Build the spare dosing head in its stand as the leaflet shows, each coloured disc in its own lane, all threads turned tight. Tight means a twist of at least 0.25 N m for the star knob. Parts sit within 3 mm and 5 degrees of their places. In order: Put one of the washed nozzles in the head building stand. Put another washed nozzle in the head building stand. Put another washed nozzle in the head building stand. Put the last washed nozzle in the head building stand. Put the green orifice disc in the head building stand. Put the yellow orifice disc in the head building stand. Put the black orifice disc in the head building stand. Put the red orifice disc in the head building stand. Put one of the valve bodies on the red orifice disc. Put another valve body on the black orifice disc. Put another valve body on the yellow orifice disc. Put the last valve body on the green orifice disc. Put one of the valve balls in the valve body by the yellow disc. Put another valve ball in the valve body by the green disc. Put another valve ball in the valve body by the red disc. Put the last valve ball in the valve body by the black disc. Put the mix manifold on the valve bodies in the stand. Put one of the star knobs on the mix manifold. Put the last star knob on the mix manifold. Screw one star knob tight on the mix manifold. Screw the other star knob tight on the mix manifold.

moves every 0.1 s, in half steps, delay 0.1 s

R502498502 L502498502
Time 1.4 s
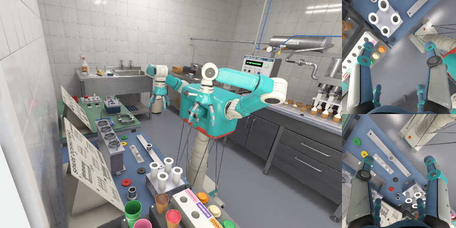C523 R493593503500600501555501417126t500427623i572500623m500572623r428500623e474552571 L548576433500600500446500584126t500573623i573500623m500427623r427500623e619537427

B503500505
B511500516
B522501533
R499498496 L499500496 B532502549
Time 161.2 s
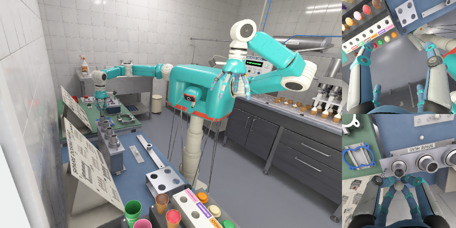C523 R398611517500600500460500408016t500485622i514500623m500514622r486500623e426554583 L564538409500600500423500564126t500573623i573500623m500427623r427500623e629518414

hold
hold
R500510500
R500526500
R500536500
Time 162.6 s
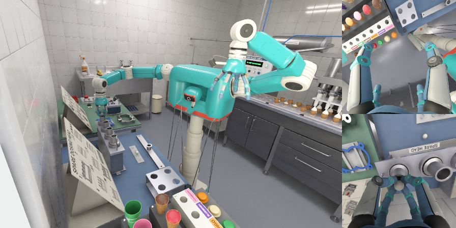C523 R397622516500600500460500408016t500485622i514500624m500515623r486500623e426559582 L564538409500600500423500564126t500573623i573500623m500427623r427500623e629518414

R500492500t500498500i502500500m500502500r498500500
R502474500t500497500i503500500m500503500r497500500
R510454498t500496500i504500500m500504500r496500500
R531450490500498500500t500491500i510500499m500508500r491500499
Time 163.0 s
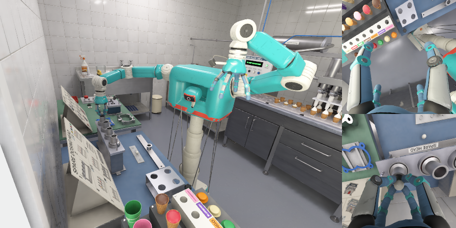C523 R398617516499600500460500408023t500482623i518500624m500518623r482500624e426557583 L564538409500600500423500564126t500573623i573500623m500427623r427500623e629518414

R555460478500494500500t500493500i508500499e497480492
R575486466500494500500m500506500
R588514460500494500500r497500500
R592534459500492498500
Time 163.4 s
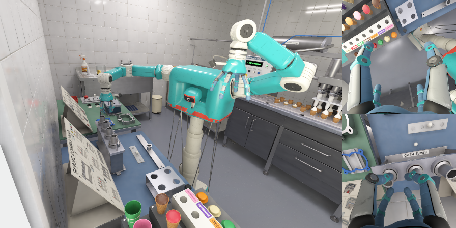C523 R411613510499600500464499407036t500475623i525500623m500524623r475500623e426555582 L564538409500600500423500564126t500573623i573500623m500427623r427500623e628518414

R589548464500492498500
R579562466500494500500
R570576469500494500500
R555588476
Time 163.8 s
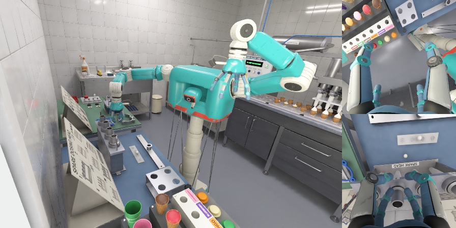C523 R429625502500600500469500405037t500475623i525500623m500525623r475500623e426562575 L564538410500600500423500564126t500573623i573500623m500427623r427500623e628518414

R540594483500498500500
R525600490500498500500
R515604495
R508602499
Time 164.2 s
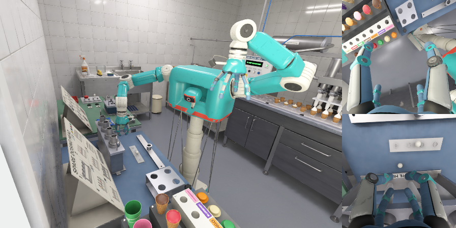C523 R437650498500600500471500404037t500475623i526500623m500525623r475500623e430578568 L564538409500600500423500564126t500573623i573500623m500427623r427500623e628518414

R502596500
R500576500e520534486
R500552502
R500528502
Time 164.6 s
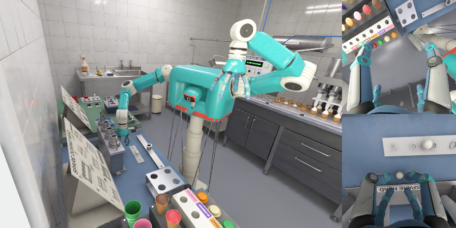C523 R437667498500600500471500404037t500475623i526500623m500525623r475500623e434586565 L564537409500600500423500564126t500573623i573500623m500427623r427500623e629518414

R502512502
hold
R500498500
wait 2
R502516500
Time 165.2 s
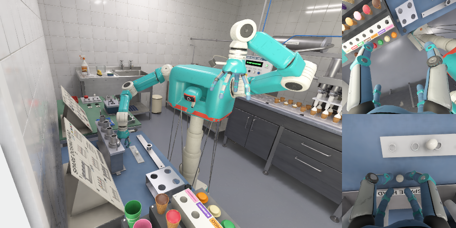C523 R437669498500600500471500404037t500475623i526500623m500525623r475500623e434587565 L564538409500600500423500564126t500573623i573500623m500427623r427500623e629518414

R504536499
R504540499
R500532502
R500518502
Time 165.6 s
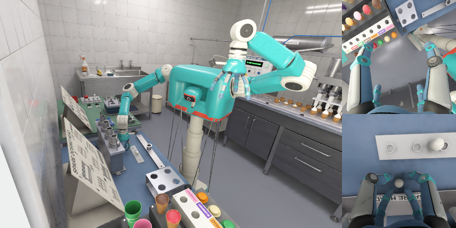C523 R437675498500600500471500404037t500475623i526500623m500525623r475500623e436590563 L564538409500600500423500564126t500573623i573500623m500427623r427500623e629518414

hold
hold
hold
Rt500504500i495500500m500495500r504500500
hold
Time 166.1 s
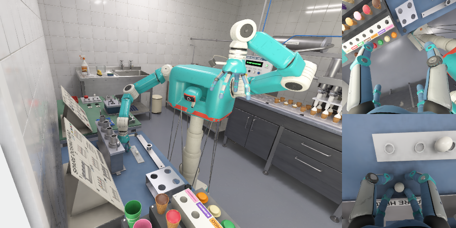C523 R437678498500600500471500404036t500475623i525500623m500525623r475500623e437592562 L564538409500600500423500564126t500573623i573500623m500427623r427500623e629518414

Rt500504501i495500500r504500500
Rt500504501i495500500m500495500r505500500
Rt500504500i495500500m500495500
Rt500505500i495500500m500495500r505500500
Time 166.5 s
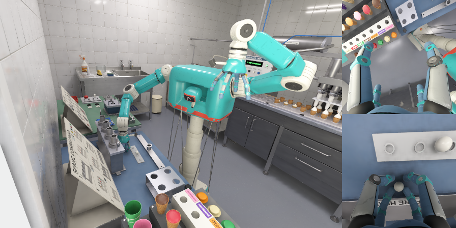C523 R437678498500600500471500404025t500481623i519500623m500519623r480500623e437592562 L564538409500600500423500564126t500573623i573500623m500427623r427500623e629518414

Rt500505500i495500500m500495500r505500500
Rt500505500i495500500m500495500r505500500
Ri495500500m500495500r505500500
Rt500503498i496500498m500496498r503500498
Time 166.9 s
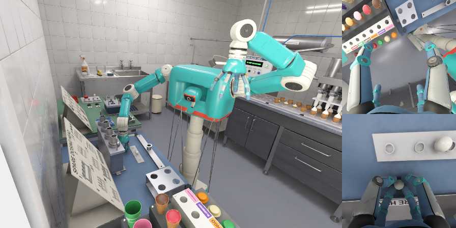C523 R437678498500600500471500404018t500484624i516500624m500516624r484500624e437592562 L564538409500600500423500564126t500573623i573500623m500427623r427500623e629518414

Rt500506496i491500495m500491495r508500495
Rt500509495i487500492m500487492r513500493
Rt500509495i486500492m500486492r513500493
Rt500509496i487500493m500487493
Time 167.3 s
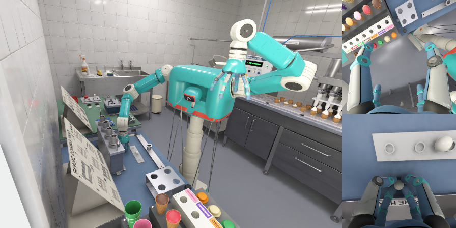C523 R437678498500600500471500404016t500485623i514500623m500515623r485500623e437592562 L564538409500600500423500564126t500573623i573500623m500427623r427500623e629518414

Ri488500494
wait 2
R502474502
R502448502
R500422500
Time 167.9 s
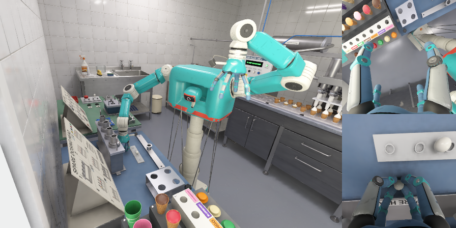C523 R437675498500600500471500404016t500485623i514500623m500515623r485500622e435589564 L564538409500600500423500564126t500573623i573500623m500427623r427500623e629518414

R500404502
R500394502
R502392502e475442510
R498390500
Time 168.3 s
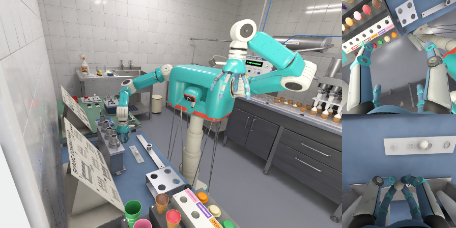C523 R437657498500600500471500404016t500485623i514500623m500515623r485500622e432582567 L564538409500600500423500564126t500573623i573500623m500427623r427500623e629518414

R494392501
R486392500500498500500
R476396500
R461400499500496500500
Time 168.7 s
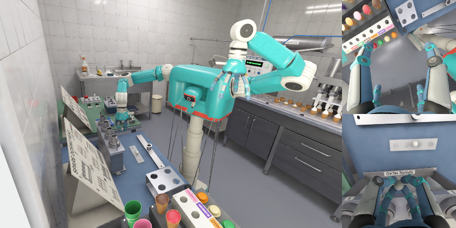C523 R435631498499600500471499404016t500485623i514500623m500515623r485500622e427566569 L564538410500600500423500564126t500573623i573500623m500427623r427500623e629518414

R447408497
R433420498500496498500
R422434498500494500500
R426450497500494500500
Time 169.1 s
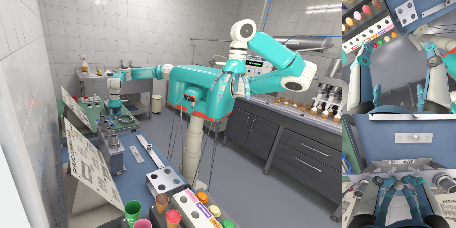C523 R424615497500600499474499404016t500485623i514500623m500515623r485500622e426559570 L564538409500600500423500564126t500573623i573500623m500427623r427500623e629518414

R438468497500496500500
R461494499
R484514499
R496518501
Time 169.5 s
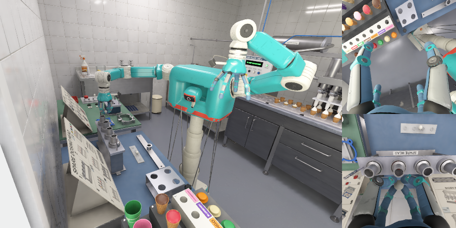C523 R410609496500600500477500403016t500485623i514500623m500515623r485500622e425557567 L564538409500600500423500564126t500573623i573500623m500427623r427500623e629518414

R500508502
R502502502
R502500502
hold
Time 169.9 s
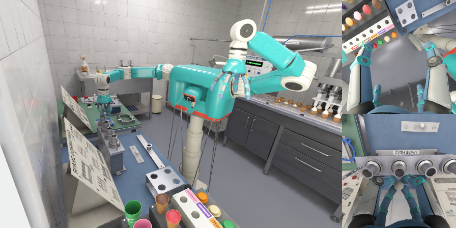C523 R410611496500600500477500403016t500485623i514500623m500515623r485500622e425557567 L564538409500600500423500564126t500573623i573500623m500427623r427500623e629518414

hold
hold
R500512502
R500528500
R500538500
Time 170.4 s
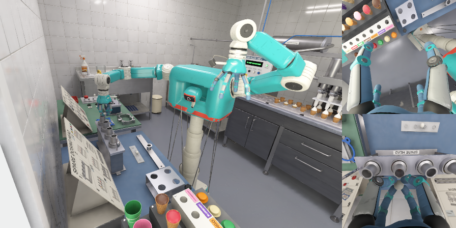C523 R410613496500600500477500403016t500485623i514500623m500515623r485500622e426559567 L564538409500600500423500564126t500573623i573500623m500427623r427500623e629518414

R500538500
R502532500
R502522502
R500510502
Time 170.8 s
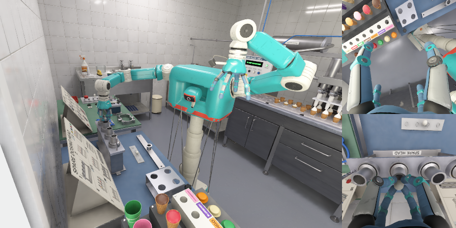C523 R410621496500600500477500403016t500485623i514500623m500515623r485500622e426562567 L564538409500600500423500564126t500573623i573500623m500427623r427500623e629518414

hold
hold
Rt500507497i491500496m499491496r509500496
R502496502t500502499i497500499m500497499r503500499
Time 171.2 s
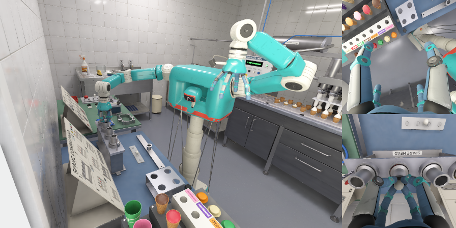C523 R410622496500600500477500403016t500485623i514500623m500515623r485500622e426563567 L564538409500600500423500564126t500573623i573500623m500427623r427500623e629518414

Rt500499500i501500500m500501500r499500500
R500492502t500498500i502500500m500502500r498500500
R502476502t500497500i503500500m500503500r497500500e498484500
R508458501t500496500i504500500m500504500r496500500
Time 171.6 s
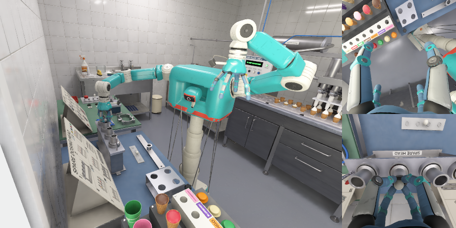C523 R410620496500600500477500403021t500483623i517500623m500517623r483500623e426561567 L564538409500600500423500564126t500573623i573500623m500427623r427500623e629517414

R531458501500498500500t500491500i510500500m500509500r491500500
R555474500t500492500
R575502497t500494500
R587530497
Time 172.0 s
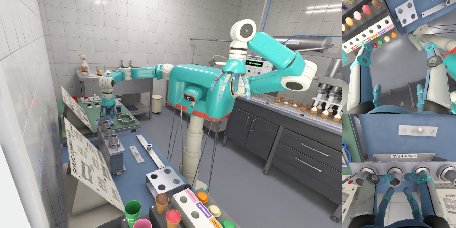C523 R418615496500600499477499403036t500475623i524500623m500524623r476500623e426559568 L564538410500600500423500564126t500573623i573500623m500427623r427500623e629517414

R593548496m500502500
R589554496500498500500
R587560497
R583564497
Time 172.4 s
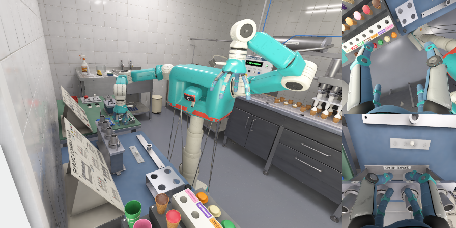C523 R438626495500600500478500402039t500474623i526500623m500526623r474500623e427565567 L564538409500600500423500564126t500573623i573500623m500427623r427500623e629517414

R577572498
R571576498500498500500e516546477
R560582497
R550586497
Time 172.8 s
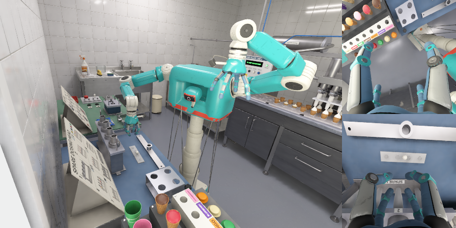C523 R455645494500600500479500402040t500474623i527500623m500527623r474500623e431578561 L564538409500600500423500564126t500573623i573500623m500427623r427500623e629518414

R538590499
R524588500
R513572502
R504548501
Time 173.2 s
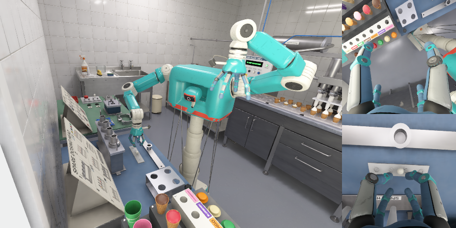C523 R461662493500600500479500402040t500474623i527500623m500527623r474500623e435587558 L564538410500600500423500564126t500573623i573500623m500427623r427500623e629518414

R500526500
R500510500
R500502502
R500500502
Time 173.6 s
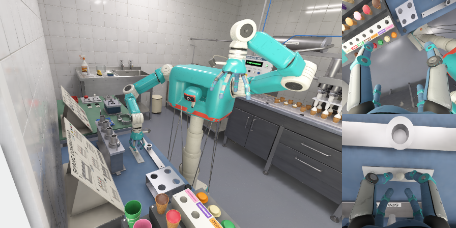C523 R461667493500600500479500402040t500474623i527500623m500527623r474500623e438591558 L564538409500600500423500564126t500573623i573500623m500427623r427500623e629518414

hold
hold
hold
R504516497t500505500i495500500m500495500r504500500
R503536495
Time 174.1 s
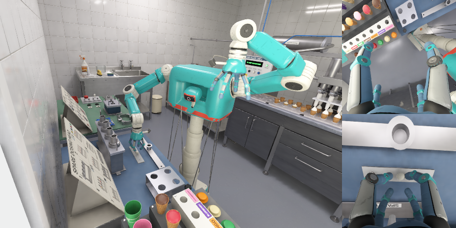C523 R461668493500600500479500402040t500474623i527500623m500527623r474500623e438591558 L564538409500600500423500564126t500573623i573500623m500427623r427500623e629518414

R501540496t500505500i495500500m500495500r504500500
R500532498t500505500i495500500m500495500r504500500
R500518502t500505500i495500500m500495500r504500500
Rt500505500i495500500m500495500r504500500
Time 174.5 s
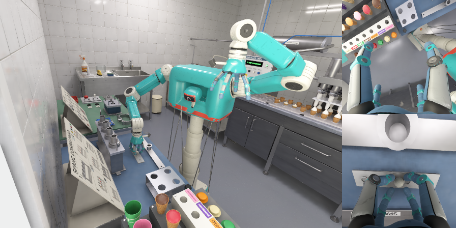C523 R462676492500600500479500402027t500480623i521500623m500521623r478500623e441595556 L564538409500600500423500564126t500573623i573500623m500427623r427500623e629518414

Rt500505500i494500500m500495500r504500500
Rt500505500i494500500m500495500r505500500
Rt500505500i494500500m500495500
Rt500500499i499500499m500500499r505500500
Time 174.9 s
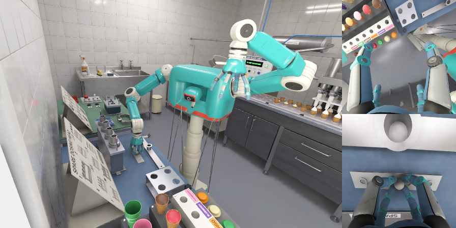C523 R462676492500600499479499402019t500485624i516500624m500517624r483500623e441595556 L564538409500600500423500564126t500573623i573500623m500427623r427500623e629518414

Rm500500499r505500500
Rt500505498i493500497m500494498r504500498
R502496500t500509496i487500494m500488495r508500495
R502474500t500510496i486500494r509500494
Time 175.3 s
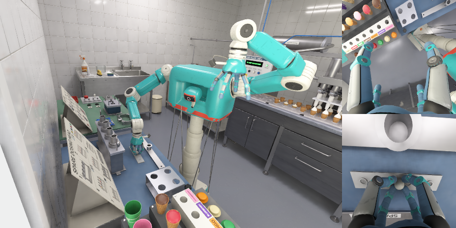C523 R461676492500600499479499402018t500486623i516500624m500517623r485500624e441595556 L564538409500600500423500564126t500573623i573500623m500427623r427500623e629518414

R500448500t500508497i488500495
R489420496r509500496
R481402493e469448499
R469396487e469440497
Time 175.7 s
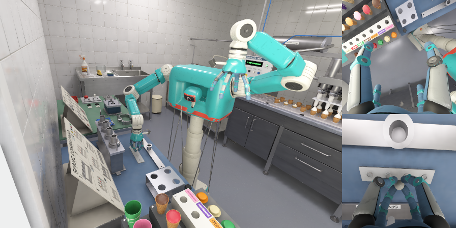C523 R461667492500600499479499402016t500487623i515500624m500516623r485500622e438591557 L564538410500600500423500564126t500573623i573500623m500427623r427500623e629518414

R460398483
R454402480
R450404481
R446406479500502500500
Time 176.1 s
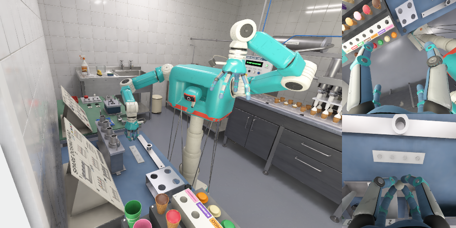C523 R452645488500600499479499402016t500487624i515500624m500516623r485500623e432578557 L564538409500600500423500564126t500573623i573500623m500427623r427500623e629517414

R443406476
R442408474t500508496i487500494m500488495
R441410476r510500496
R441412476500502500500r510500495
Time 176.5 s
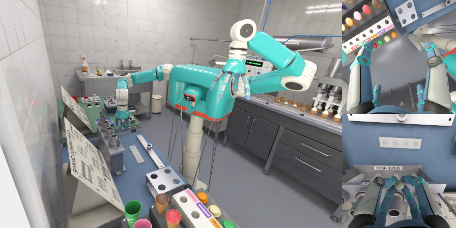C523 R440625483500600500478500402016t500487624i515500624m500516623r485500623e429568555 L564538409500600500423500564126t500573623i573500623m500427623r427500623e629517414

R441418476t500509496m500487494r511500495
R447436477
R456462481t500509495i486500493
R474494488
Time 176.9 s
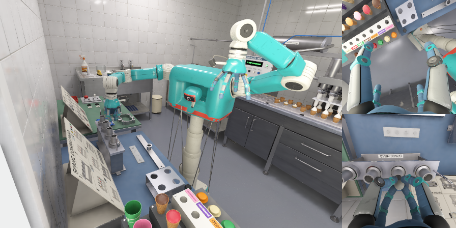C523 R425608477500600500477500403016t500487624i514500624m500516623r485500623e429558549 L564538409500600500423500564126t500573623i573500623m500427623r427500623e629517414

R489518498
R498520502
R500512502
hold
